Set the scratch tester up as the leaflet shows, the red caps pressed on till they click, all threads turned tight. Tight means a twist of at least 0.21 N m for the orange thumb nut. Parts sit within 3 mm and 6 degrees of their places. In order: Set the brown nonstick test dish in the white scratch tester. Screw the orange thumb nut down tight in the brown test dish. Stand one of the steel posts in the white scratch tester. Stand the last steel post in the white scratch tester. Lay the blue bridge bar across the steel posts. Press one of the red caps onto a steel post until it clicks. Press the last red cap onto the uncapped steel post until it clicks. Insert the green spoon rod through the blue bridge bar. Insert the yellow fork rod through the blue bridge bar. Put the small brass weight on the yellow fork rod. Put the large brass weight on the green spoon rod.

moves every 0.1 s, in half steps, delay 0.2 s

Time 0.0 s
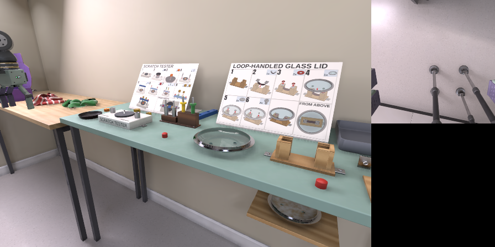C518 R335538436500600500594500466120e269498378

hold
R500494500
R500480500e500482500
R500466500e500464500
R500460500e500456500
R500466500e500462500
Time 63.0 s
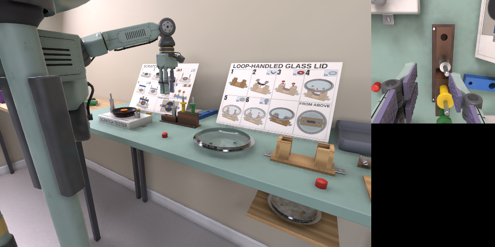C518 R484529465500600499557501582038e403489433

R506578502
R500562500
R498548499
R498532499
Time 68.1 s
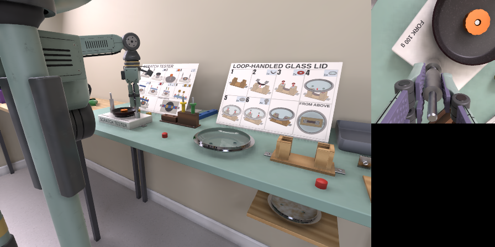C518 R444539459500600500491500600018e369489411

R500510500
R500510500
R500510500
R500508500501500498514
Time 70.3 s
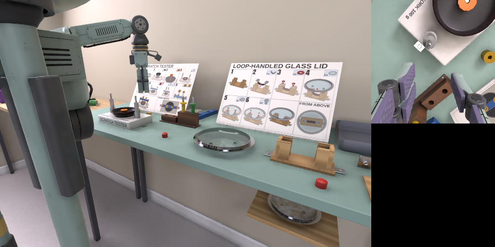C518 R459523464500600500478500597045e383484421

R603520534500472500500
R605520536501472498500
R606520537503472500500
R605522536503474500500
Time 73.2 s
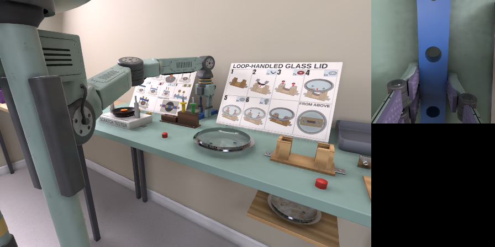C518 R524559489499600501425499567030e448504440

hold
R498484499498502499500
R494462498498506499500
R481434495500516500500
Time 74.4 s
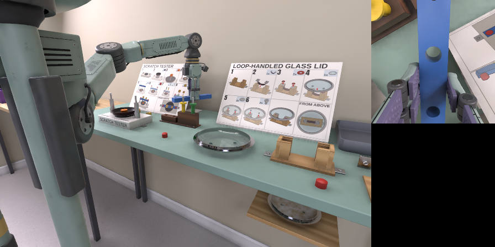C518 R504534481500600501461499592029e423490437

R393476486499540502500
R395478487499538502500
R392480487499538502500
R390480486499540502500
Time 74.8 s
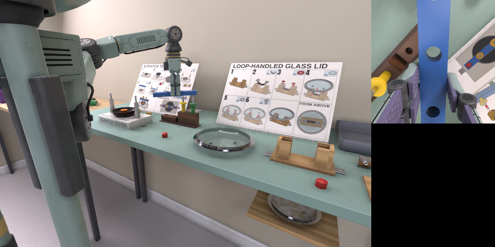C518 R482528478501600501490499599029e403489433

R394480489497538500500
R394480489498538499500
R394482489500538500500
R391484489499540502500
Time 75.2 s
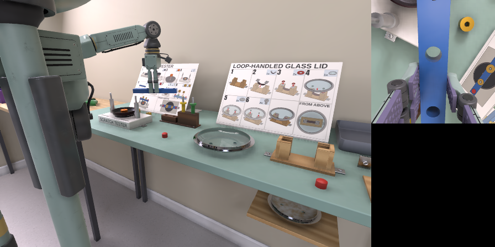C518 R459524475501600501518499598029e385491425

R394486489499538502500
R405494490500534500500e442500451
R422500491500530500500e454492452
R444508496499520502500e468498466
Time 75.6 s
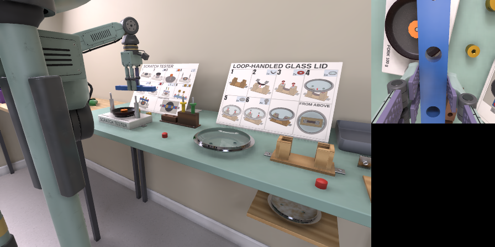C518 R436521472501600501545499589029e371493416

R471512497499510502500
R490510500
hold
hold
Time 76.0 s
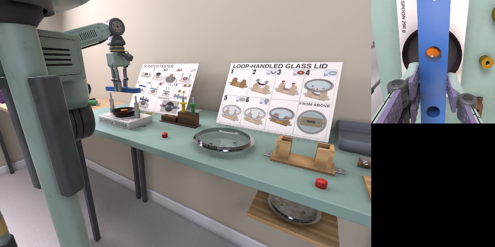C518 R426523471500600500557500582029e366494411

hold
R500502500
R500506500502500501500
R500508500
R500508500
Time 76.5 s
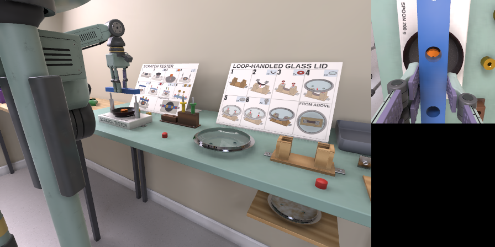C518 R426524471500600500557500582029e366494411

R500508500
R500510500
R500510500
R500510500
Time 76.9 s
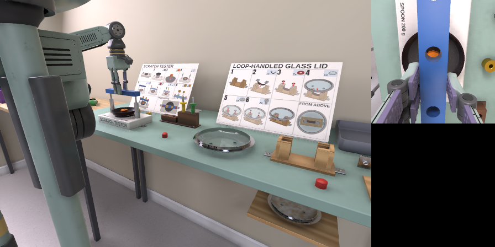C518 R426526471500600501557500582029e365495411

R500508500
R500508500
R498508499
R498508499
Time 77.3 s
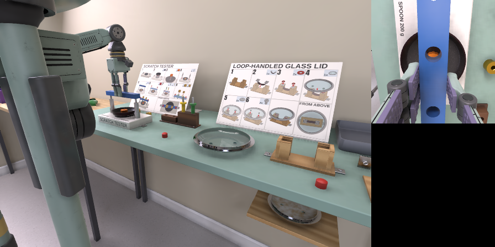C518 R426529471500600501557500582029e365496411

R500510500
R500510500
R500508500
R500508500
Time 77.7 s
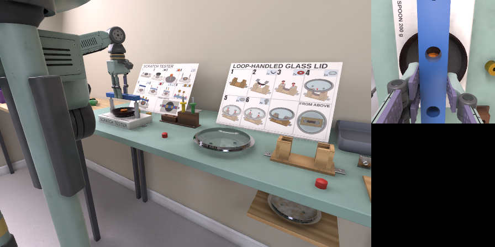C518 R426531471500600501557500582029e364497411

R500508500
R500508500500500500512
hold
hold
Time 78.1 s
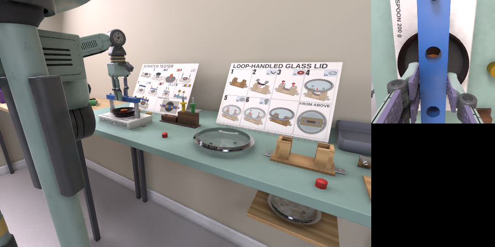C518 R426533471500600501557500582029e364498411

hold
hold
hold
hold
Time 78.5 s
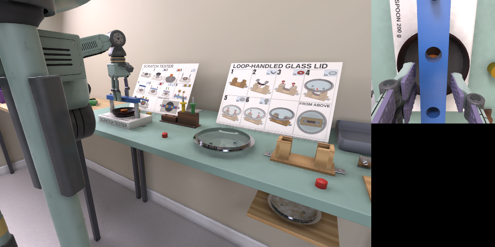C518 R426534471500600501557500582042e364498411

hold
R500484500
R503468497
R512458489
R526460477500500500496
R551468456
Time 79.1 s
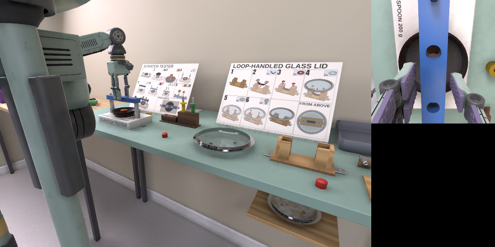C518 R427529471500600501557500582042e365496411

R573476438
R581486432
R583492428
R585498427
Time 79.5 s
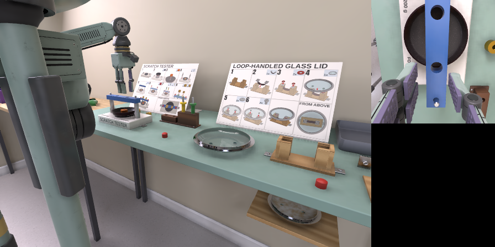C518 R439523461499600501557499582038e369490412

R587502424
R583504426e537470512
R583506426e545484526
R584506424e553500540
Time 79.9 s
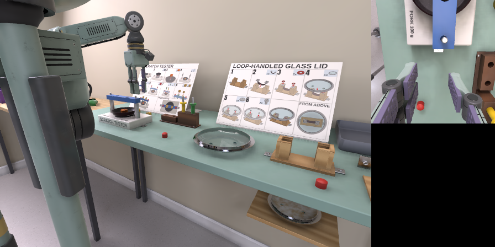C518 R457523445499600501557499582038e376484415

R583508428e561510549
R586508425e571508549
R585508427e579508548
R583508426e587506545
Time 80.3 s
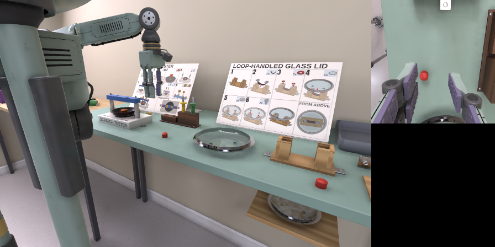C518 R475524429499600501557499582038e389484424

R585508427e595508541
R583506428e600506532
R585506427e608510528
R583508428e610508519
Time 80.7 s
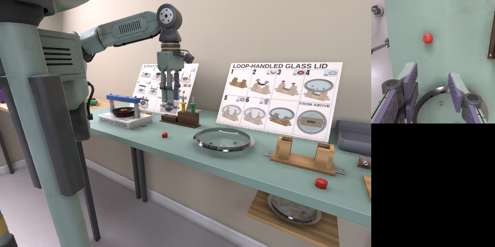C518 R493526414499600501557499582038e410485433

R585508427e609500508
R585508427e616510503
R586508425e616508493
R585508427e608500481
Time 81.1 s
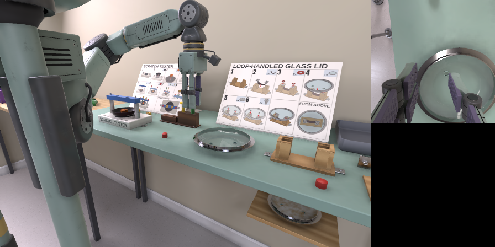C518 R511527398499600501557500582038e435486435

R583506428e610512478
R583506428e608516471
R586508428
R585508427
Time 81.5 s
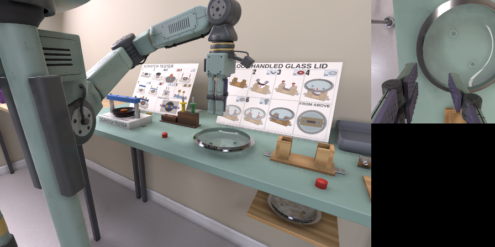C518 R529529382499600501557500582038e459488430

R585508427
R583512428
R585514427
R583520428
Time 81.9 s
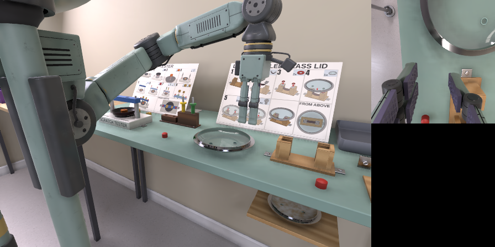C518 R547531367499600501557500582038e479487418

R581528432
R577542436
R566556443
R554562456
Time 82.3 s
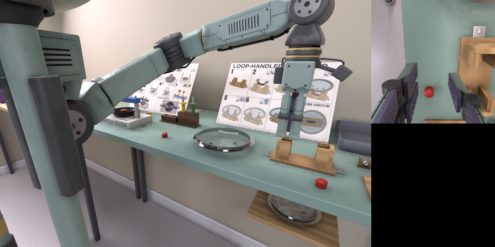C518 R564536351499600501557500582038e496491402

R541562469
R523546485
R509530495
R503516500
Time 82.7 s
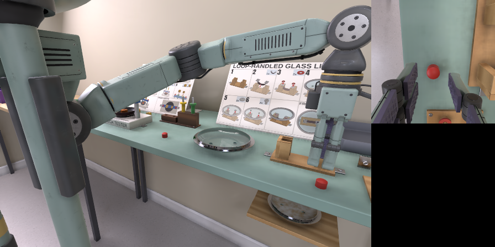C518 R575548342499600501557499582038e503497395

R502506501498500499500
hold
hold
R500508500
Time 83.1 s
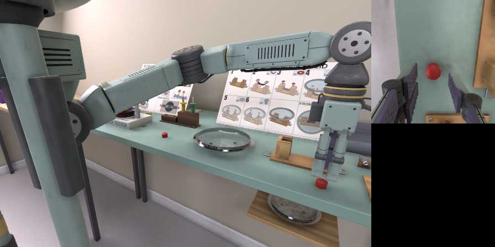C518 R575551342500600501557500582038e504498396

R500518500
R500528500
R500530500
R501524498
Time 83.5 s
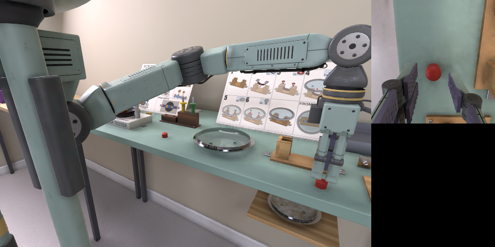C518 R575554342500600500557500582038e504500396

R500516500500500500471
R500510500
R500506500
hold
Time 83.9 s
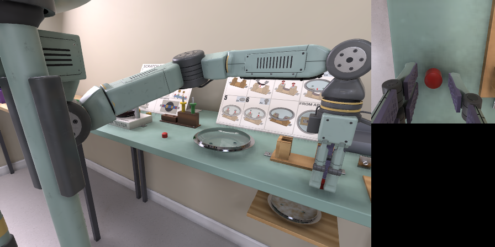C518 R575559341500600500557500582033e504502397

hold
hold
R499484502
R496466505
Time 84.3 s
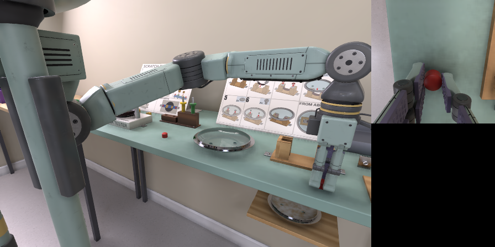C518 R576559341500600500557499582020e504502397

R483440517
R468422530
R452418544
R444424550
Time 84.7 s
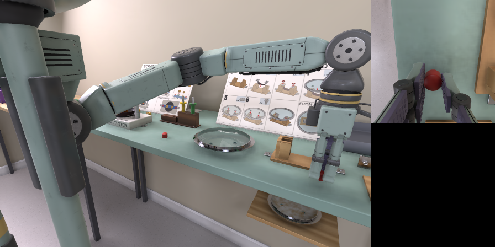C518 R573550344501600501557499582020e500496399

R435434558
R430446562
R425460568
R422472571
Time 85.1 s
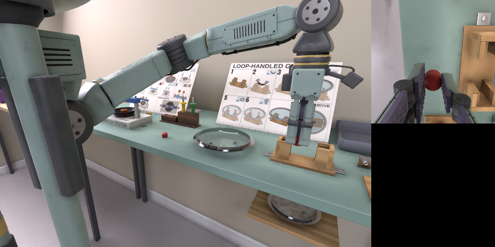C518 R560534355501600500557499582019e487488411

R420480574
R418482576
R420484574
R418486573
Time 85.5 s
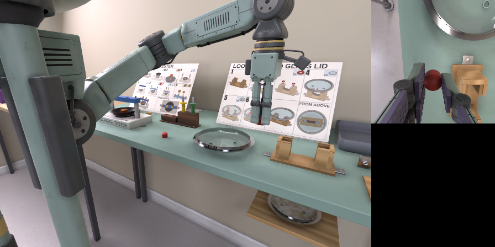C518 R544528370501600500557499582019e469486424

R418488573e411516546
R418488576
R418488576
R420488574
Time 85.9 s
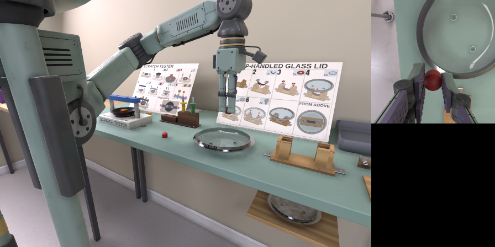C518 R526525386501600500557499582019e449488434

R418488576
R420488574
R417488574e392502500
R417488574500500500500e391500492
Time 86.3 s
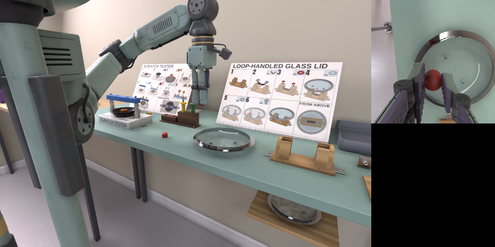C518 R509522401501600500557499582019e429493438

R417488574e394498484
R418488576e400498478
R418488576e403490468
R421488572e412492465
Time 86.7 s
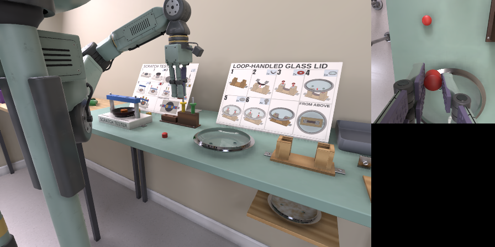C518 R491520417501600500557499582019e406492435

R420488574e416490461
R421488572e426492461
R420488574e433488456
R419490571e441488458
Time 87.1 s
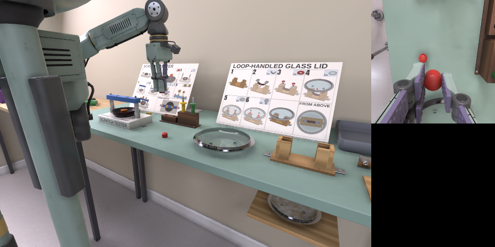C518 R474517433501600500557499582019e388491427

R418492573e451502468
R421494572e460502470
R433500564e468492469
R443504552e475496477
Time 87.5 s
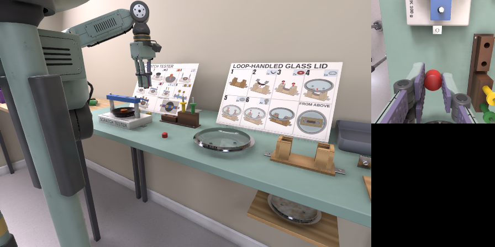C518 R456515449501600500557500582019e377490420

R461512535
R479516519
R494512508
hold
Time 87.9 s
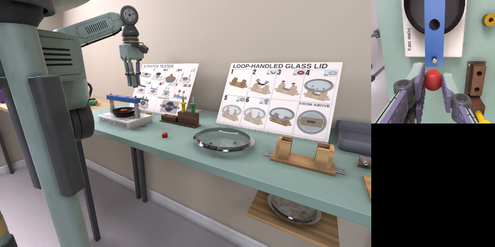C518 R445517458501600500557500582019e373491417

hold
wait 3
R503498500
hold
hold
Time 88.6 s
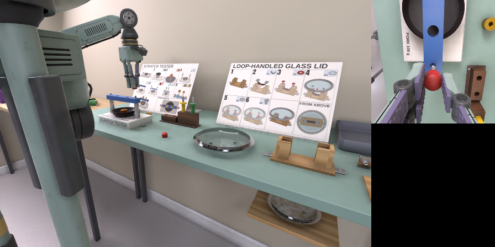C518 R445518459500600500557499582019e373491417

hold
R500502500
R500506500
R500508500
R500510500
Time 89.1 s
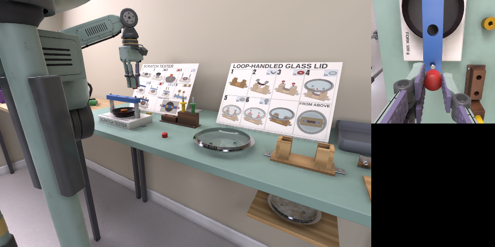C518 R445518459500600500557499582019e373492417

R500512500
R498512499
R498510499
R499510502
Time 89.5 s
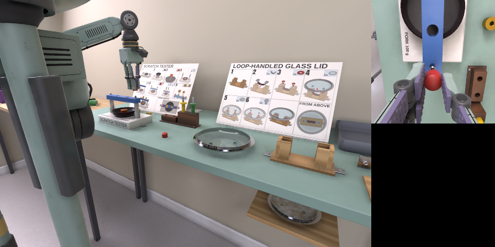C518 R445520459500600500557500582019e372493417

R499512502
R500512500
R500512500
R500512500
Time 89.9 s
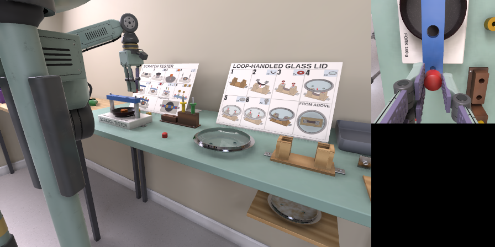C518 R445522459500600500557500582019e371494417

R500510500
R500510500
R500510500
R500512500
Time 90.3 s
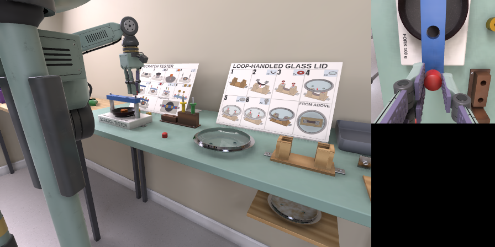C518 R445525459500600500557499582019e371495417

R500512500
R500514500
R500512500
R500512500
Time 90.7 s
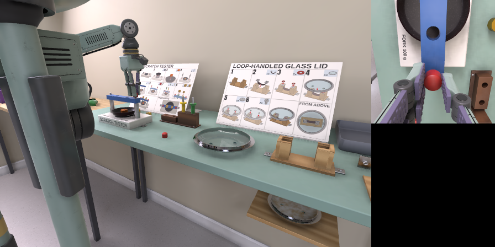C518 R445527459500600500557500582019e370496417

R500516500
R500520500
R500526500
R500530500
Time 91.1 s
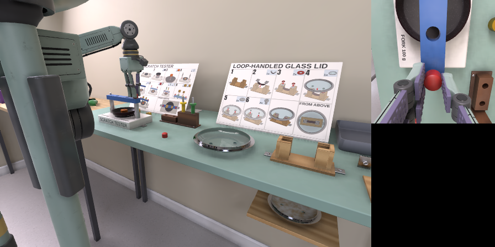C518 R445528459501600501557499582019e370497417

R502500501
R502500501
hold
hold
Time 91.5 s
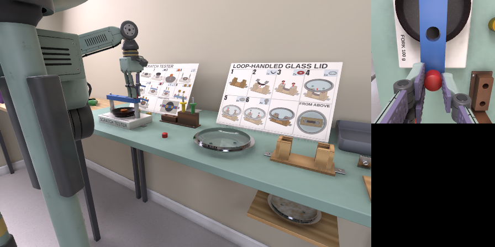C518 R445528459501600500557500582020e370497417

hold
hold
R500500500500500500514
hold
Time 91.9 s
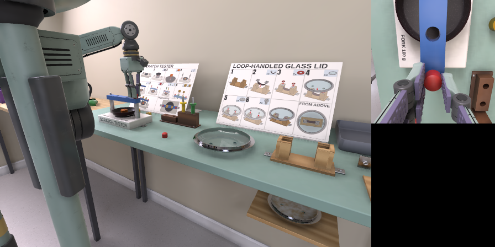C518 R445528459500600500557500582019e370497417

hold
hold
hold
hold
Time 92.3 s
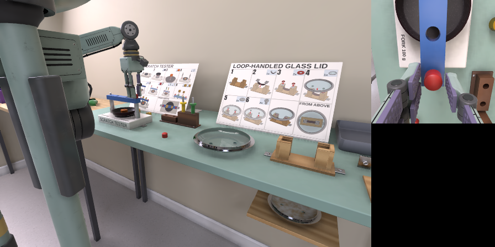C518 R445528459500600500557500582034e370497417

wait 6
R500486500
R501470498
R511468486
R527478470500500500504
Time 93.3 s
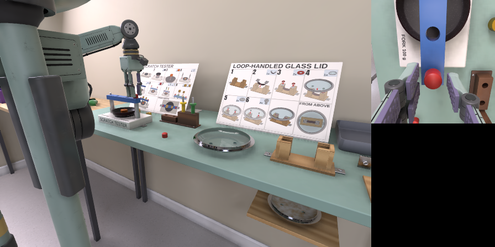C518 R445525459501600500557499582034e371495417

R547500451
R562518432
R567532426
R567540423
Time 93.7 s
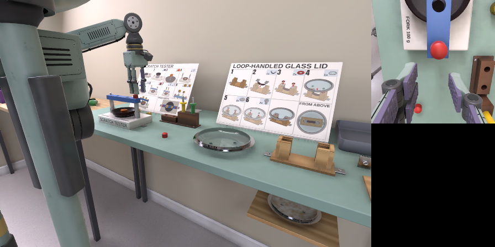C518 R454524449500600501557499582038e374492418

R566546425
R565552426
R561560431
R553564437e540514533
